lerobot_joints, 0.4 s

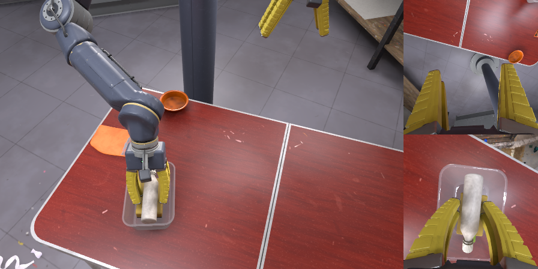R joints 56 16 -73 63 60 -74 69, 761 -103 49, 42 2 -91, 6 -100 0, 47. L joints 87 51 -83 125 -128 117 -141, 470 240 353, 0 0 -100, 7 -100 0, 110. Camera 1117 35 778, -61 -1 -79, -2 100 0
{"right_j1.pos": 55.8, "right_j2.pos": 15.7, "right_j3.pos": -73.2, "right_j4.pos": 63.3, "right_j5.pos": 60.1, "right_j6.pos": -74.3, "right_j7.pos": 68.7, "right_grip.pos": 42, "left_j1.pos": 86.6, "left_j2.pos": 50.8, "left_j3.pos": -82.8, "left_j4.pos": 125.0, "left_j5.pos": -128.1, "left_j6.pos": 116.6, "left_j7.pos": -141.1, "left_grip.pos": 100}

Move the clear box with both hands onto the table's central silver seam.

{"right_j1.pos": 57.1, "right_j2.pos": 16.7, "right_j3.pos": -73.9, "right_j4.pos": 65.6, "right_j5.pos": 61.8, "right_j6.pos": -76.2, "right_j7.pos": 70.3, "right_grip.pos": 42, "left_j1.pos": 84.7, "left_j2.pos": 47.2, "left_j3.pos": -83.4, "left_j4.pos": 121.9, "left_j5.pos": -131.2, "left_j6.pos": 113.8, "left_j7.pos": -139.4, "left_grip.pos": 64}
